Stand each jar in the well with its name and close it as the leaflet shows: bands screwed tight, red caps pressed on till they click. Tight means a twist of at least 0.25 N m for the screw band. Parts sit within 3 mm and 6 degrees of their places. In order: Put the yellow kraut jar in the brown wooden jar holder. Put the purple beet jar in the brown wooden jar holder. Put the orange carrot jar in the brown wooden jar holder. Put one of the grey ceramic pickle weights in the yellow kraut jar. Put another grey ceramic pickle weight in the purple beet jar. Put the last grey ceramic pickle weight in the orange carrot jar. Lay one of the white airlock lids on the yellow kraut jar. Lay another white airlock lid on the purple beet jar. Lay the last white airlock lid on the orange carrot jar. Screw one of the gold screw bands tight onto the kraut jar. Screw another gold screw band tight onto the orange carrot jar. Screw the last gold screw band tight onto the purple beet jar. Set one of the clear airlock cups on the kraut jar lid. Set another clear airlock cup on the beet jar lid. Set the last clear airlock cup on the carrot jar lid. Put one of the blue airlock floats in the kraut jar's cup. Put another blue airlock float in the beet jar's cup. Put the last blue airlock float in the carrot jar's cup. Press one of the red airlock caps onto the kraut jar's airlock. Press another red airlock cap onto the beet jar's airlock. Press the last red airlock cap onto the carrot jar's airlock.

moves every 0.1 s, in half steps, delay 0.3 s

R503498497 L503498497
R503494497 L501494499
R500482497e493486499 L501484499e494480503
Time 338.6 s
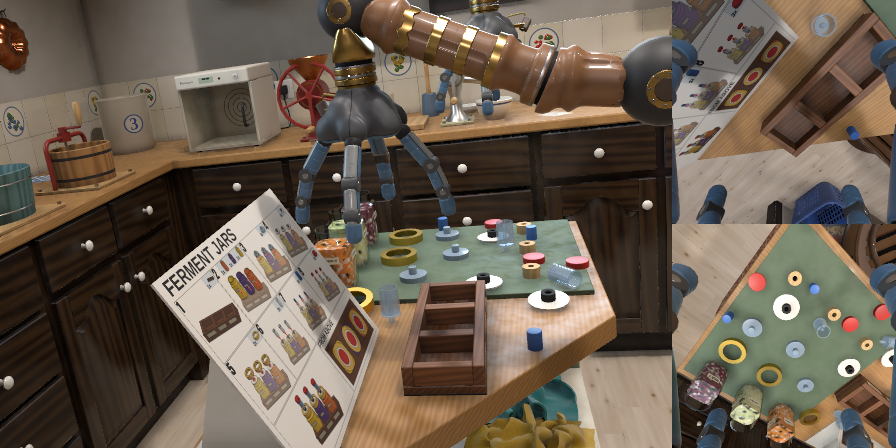C515 R575544617500600500471500404195t500390679i609500679m500609679r391500679e667451661 L502562494500600500529500596195t500610679i610500679m500390679r390500679e596527463

R500466497e493470499 L503468497e496464502
R503454497e496460499 L503454497e496454502
R504446496e496456499 L503446497e493452504
R503446497e494456500 L501448496e493452504
R501456499e493460499 L501458496e494454503
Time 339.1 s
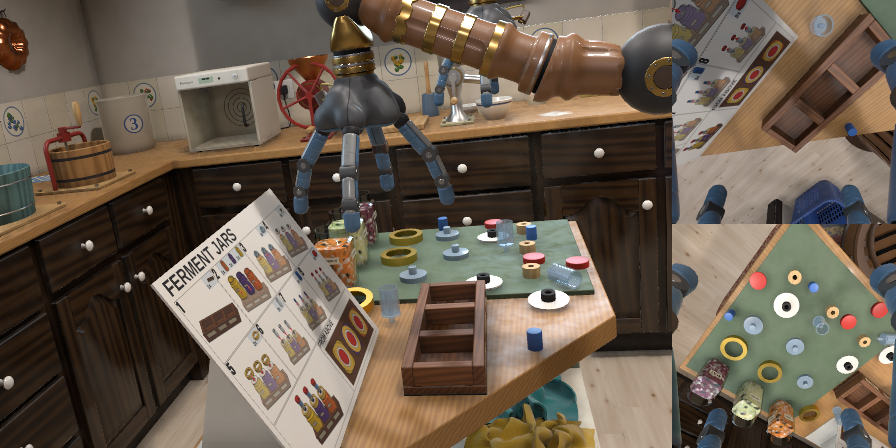C515 R575539617500600500471500404195t500390679i609500679m500609679r391500679e667448661 L502557494500600500529500596195t500610679i610500679m500390679r390500679e596523464

R500460497e493462499 L501460499e496456502
R500458497e493462499 L501458499e494456503
R503458497e494462497 L503460497e496456502
R503458497e496460499 L503460497e496456502
R503462497e493464499 L503462497e496456502
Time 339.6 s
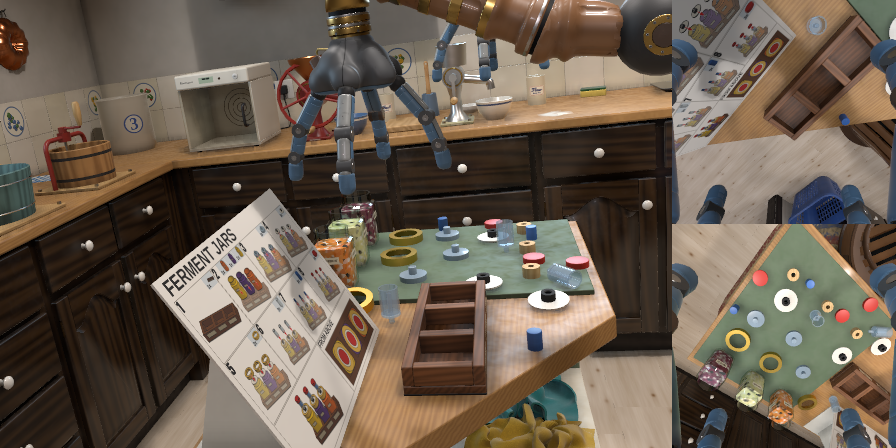C515 R575526616500600500471500404195t500390679i609500679m500609679r391500679e667436661 L502544494500600500529500596195t500610679i610500679m500390679r390500679e595511464

R503474497e493472496 L501474496e497462500
R501488496
hold
L501498499
hold
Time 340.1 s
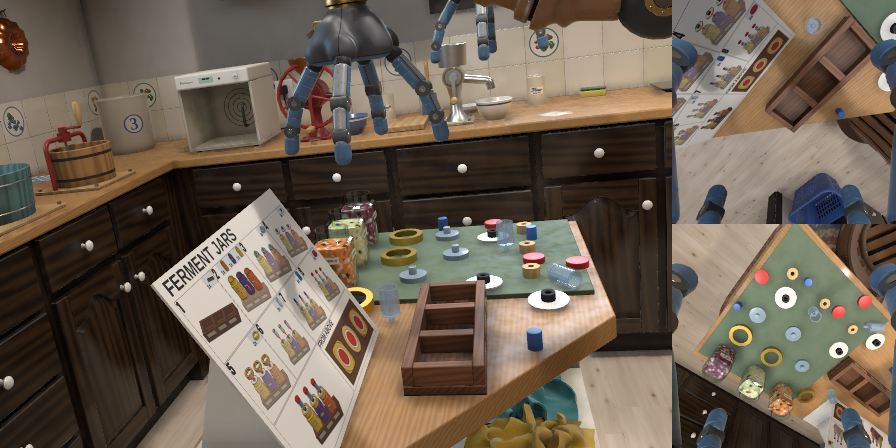C515 R575517617500600500471500404195t500390679i609500679m500609679r391500679e667425661 L502535494500600500529500596195t500610679i610500679m500390679r390500679e596500463

hold
B500500501
B501501509
B503502522
B505504535
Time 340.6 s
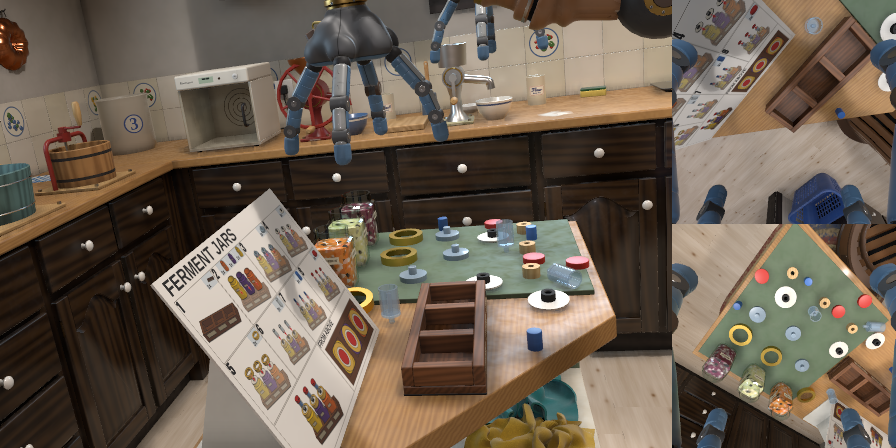C515 R575517616500600500471500404195t500390679i609500679m500609679r391500679e667425661 L502535494500600500529500596195t500610679i610500679m500390679r390500679e596500463

B507505548
B509506558
B510507565
B510508570
B510508571
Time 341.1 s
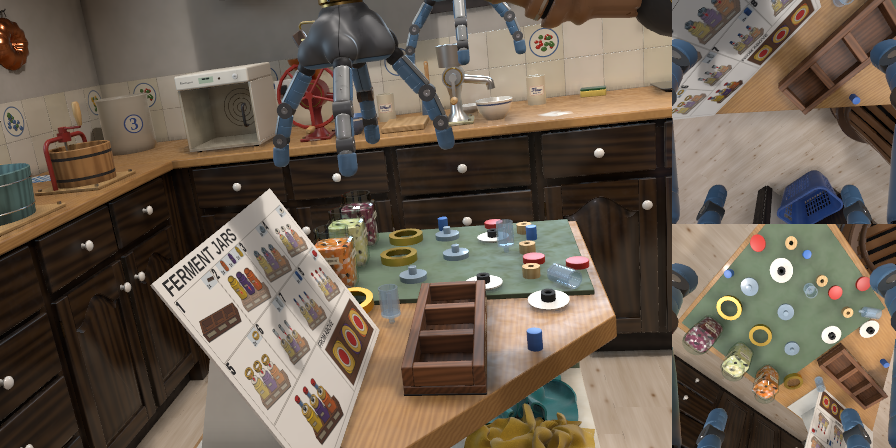C515 R557517600500600500484500401195t500390679i609500679m500609679r391500679e647425657 L500535469500600499516501599195t500610679i610500679m500390679r390500679e596500453

B509508569
B509507564
B508506557
B506505546
B505504534
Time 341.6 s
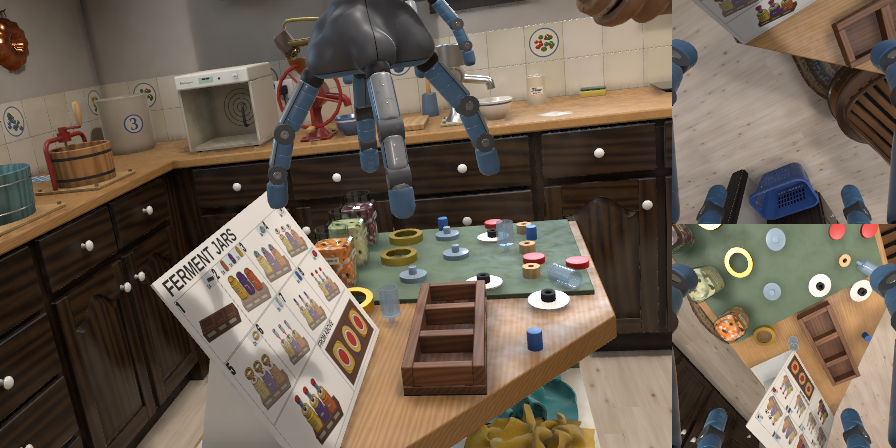C515 R526517559500600500510500401195t500390679i609500679m500609679r391500679e598425638 L505535418500600500490500599195t500610679i610500679m500390679r390500679e603500428

B503502520
hold
hold
hold
hold
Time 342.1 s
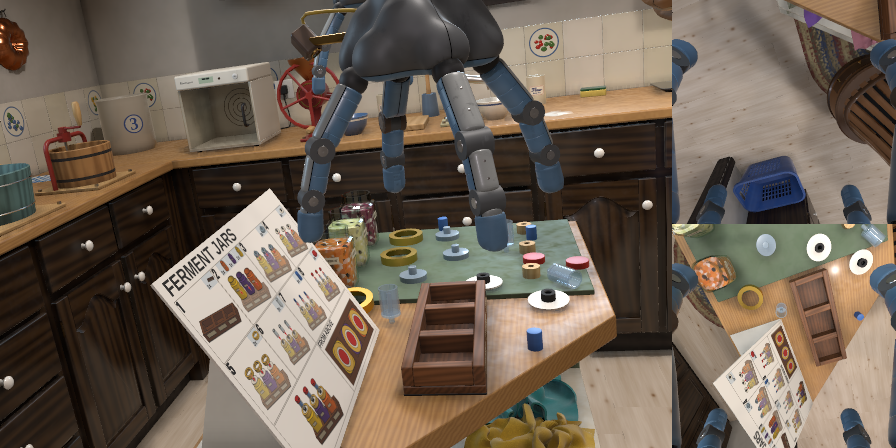C515 R514517536500600501523500403195t500390679i609500679m500609679r391500679e572425621 L513536393500600500477500597195t500610679i610500679m500390679r390500679e609500414

hold
hold
hold
hold
R504498501
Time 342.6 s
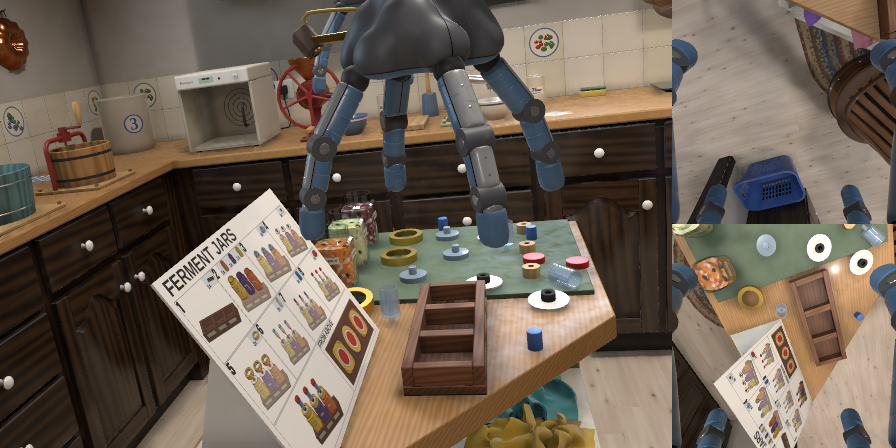C515 R515517537500600500523500403195t500390679i609500679m500609679r391500679e572425621 L513535394500600500477500597195t500610679i610500679m500390679r390500679e609500414

hold
R503498497
R500498494
R494498495501498501500
R488500495503496503500e490508490
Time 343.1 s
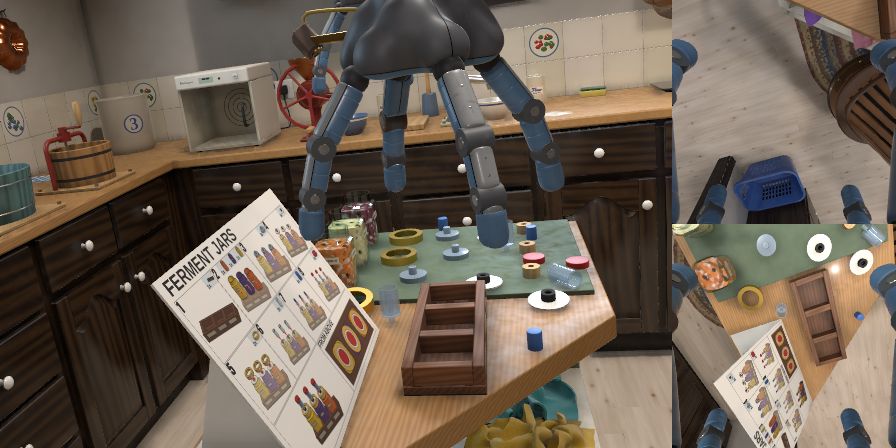C515 R515517537500600500523500403195t500390679i609500679m500609679r391500679e572425621 L513535394500600500477500597195t500610679i610500679m500390679r390500679e609500414

R484500493503496506500e488514486
R478502491504494507500e485518484
R473502491506492508500e481522477
R466502490509492508500e478524474
R460502487509492511500e476526470
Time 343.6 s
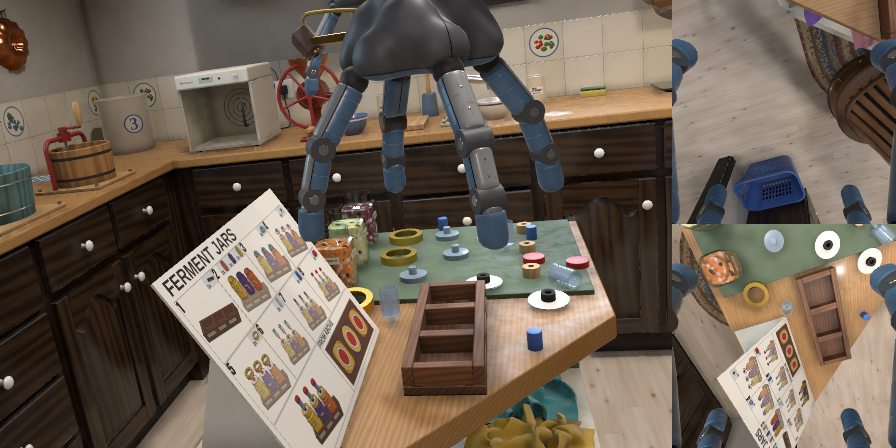C515 R511518536498600502526502403195t500390679i609500679m500609679r391500679e570426620 L513535394500600500477500597195t500610679i610500679m500390679r390500679e609500414

R457504485509490511500e475530466
R453504483512490511500e473532461
R451506482513490512500e472534457
R450504481515488514500e471534454
R448504479515488514500e473540450
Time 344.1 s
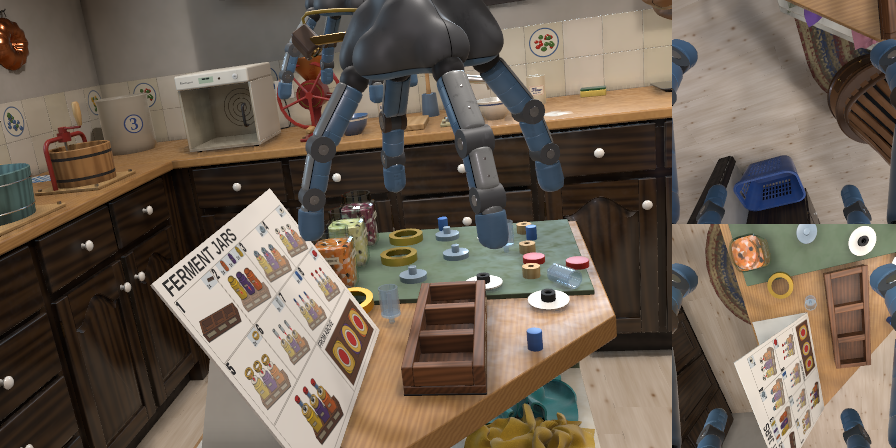C515 R499519533489599509534512407195t500390679i609500679m500609679r391500679e565432613 L513535394500600500477500597195t500610679i610500679m500390679r390500679e609500414

R448506479517490514500e474544446
R450508478520490513500e474546440
R452508475520490513500e475546436
R455510475522490512500e479550431
R460512476524492512500e482554426
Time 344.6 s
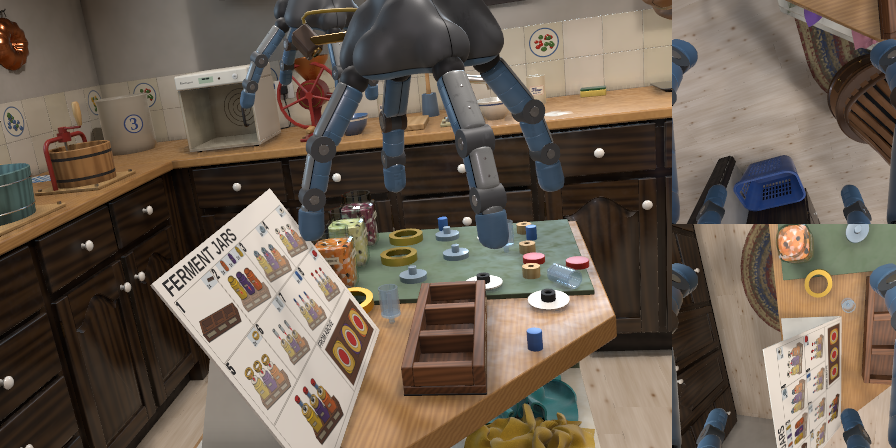C515 R483521528477595521541529414195t500390679i609500679m500609679r391500679e559443601 L513535394500600500477500597195t500610679i610500679m500390679r390500679e609500414

R467514477527492509500e484552423
R475516477529494507500e487552420
R484518477530494506500e491552418
R492522476531496505500e498554417
R501524479531498505500e504556414
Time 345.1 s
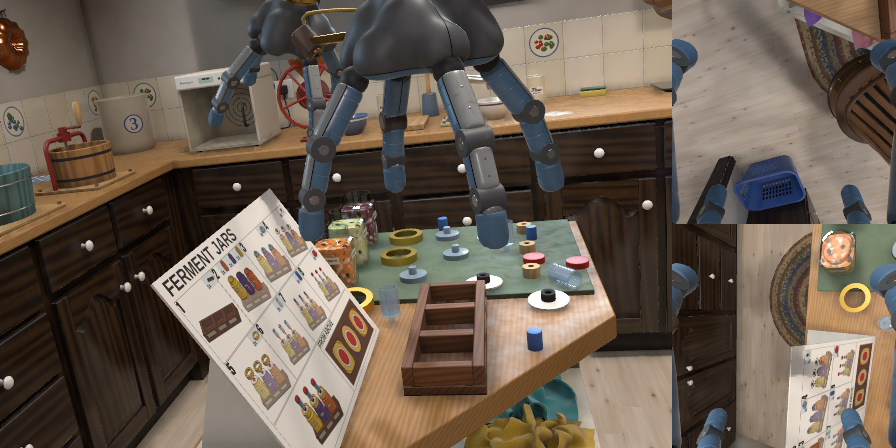C515 R471524523468587539545550426195t500390679i609500679m500609679r391500679e554456583 L513535394500600500477500597195t500610679i610500679m500390679r390500679e610500415

R511528480531500505500e513558416
R521534481526504505500e520558420
R525538485519510506500e527556430
R524538492509516511500e532554439
R514532505496524513500e534546452
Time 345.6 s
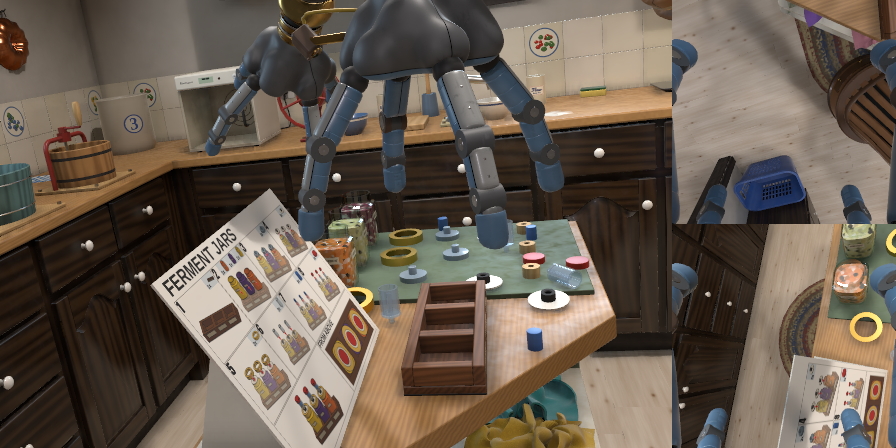C515 R469531518466572560545569443195t500390679i609500679m500610679r391500679e555471562 L513535393500600500477500597195t500610679i610500679m500390679r390500679e609500415

R499518521485530513500e527532468
R484502535479530513500e515518484
R476490540476530514500e507510493
R475486548475532512500e504504496
R478490550475532512500e504504498
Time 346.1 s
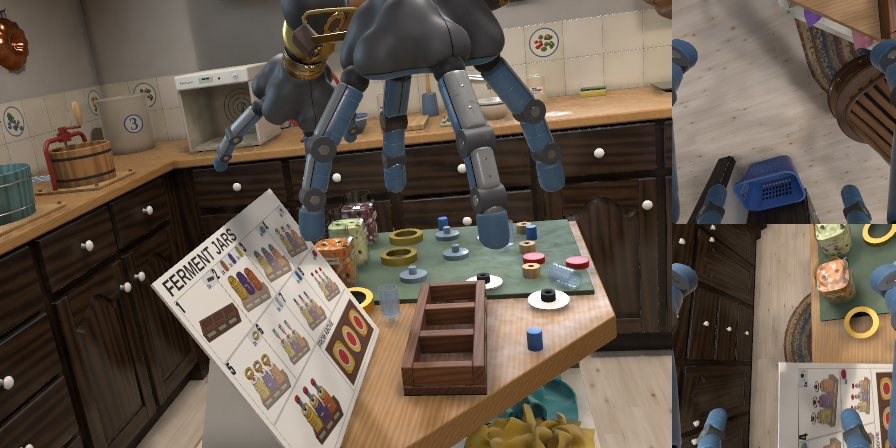C515 R472539520474571565525570433195t500390679i609500679m500610679r391500679e564485549 L513535393500600500477500597195t500610679i610500679m500390679r390500679e609500415

R481492556476532511500e504504498
R485494560476532511500e504504498
R489498561479534511500e506504500
R492502564481534509500e503502500
R495506567481534509500e504504501
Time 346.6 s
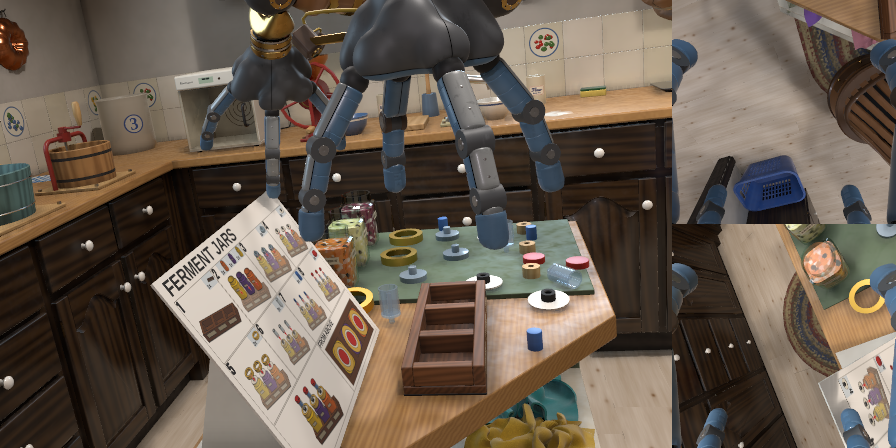C515 R465538534485584553494552415195t500390679i609500679m500610679r391500679e567488549 L513535393500600500477500597195t500610679i610500679m500390679r390500679e609500415

R500508568481534509500e507504501
R505512568482532508500e507504501
R510514569485532508500e506504503
R514518567485532508500e507506504
R518518566483532506500e506504503
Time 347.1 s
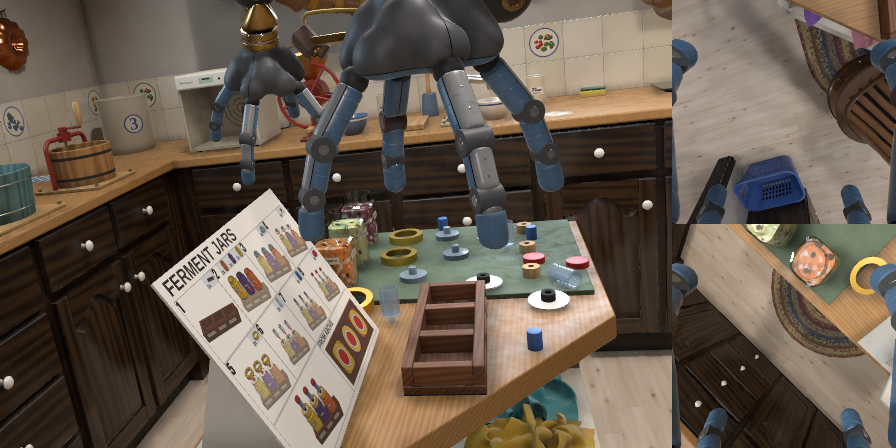C515 R463540552493592538462533414195t500390679i609500679m500610679r391500679e569490550 L513535394500600500477500597195t500610679i610500679m500390679r390500679e609500415

R521520563485532505500e506502503
R522524561487532505500e506504503
R526524560487530505500e506504503
R529524557489528503500e507504504
R529524554489526503500e504504504
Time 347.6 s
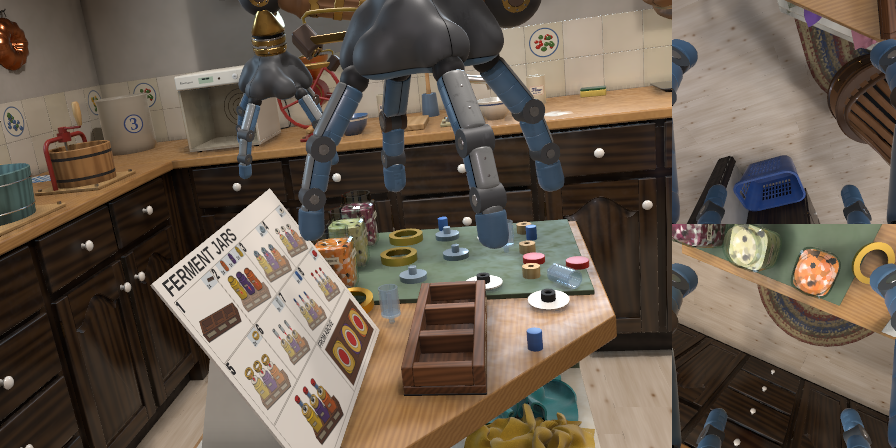C515 R467546571497597524435517426195t500390679i609500679m500610679r391500679e573493552 L513535394500600500477500597195t500610679i610500679m500390679r390500679e609500415

R530526550489526503500e506504503
R533524547492526503500e506502503
R533524544493524502500e504502504
R531524540493522502500e502502504
R532522536493520502500e503502503
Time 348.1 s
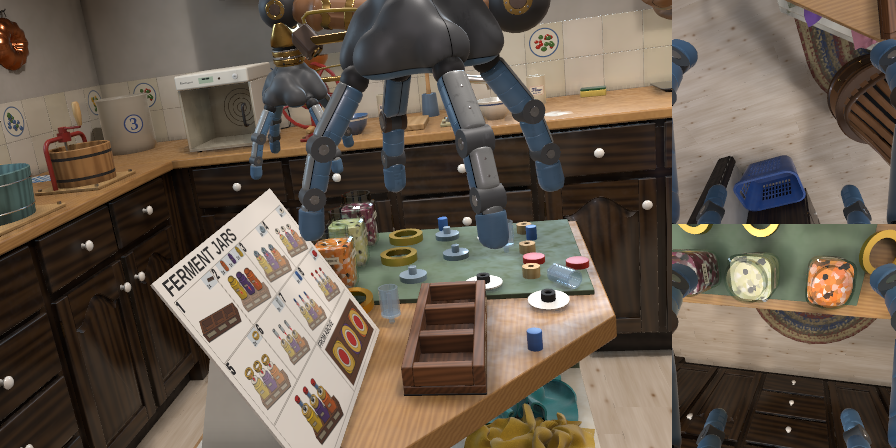C515 R475554586499599513417506445195t500390679i609500679m500610679r391500679e577495553 L513535394500600500477500597195t500610679i610500679m500390679r390500679e609500415

R531520531494518500500e503500503
R528520529494518500500e502500504
R526518525494516500500e500500503
R525514523496514502500e500500503
R523512519497512500500e500500503
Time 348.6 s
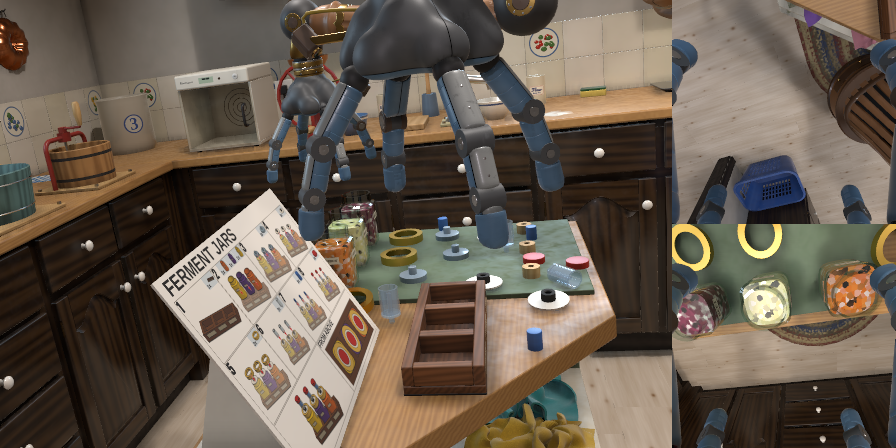C515 R483561597500600505407502463195t500390679i609500679m500610679r391500679e580497553 L513535394500600500477500597195t500610679i610500679m500390679r390500679e609500414

R519510515497510500500e497498503
R517508511497508500500e497498503
R514506508499506501500e496498502
R510504504500504500500
R506500500
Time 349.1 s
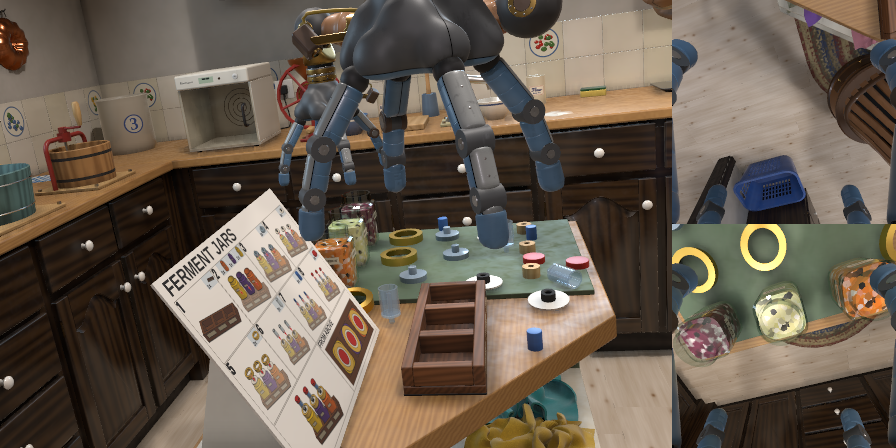C515 R488566602500600501403500474195t500390679i609500679m500610679r391500679e582498554 L513535394500600500477500597195t500610679i610500679m500390679r390500679e609500414

hold
R503498500
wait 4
R506494497
R507494496
R504496496
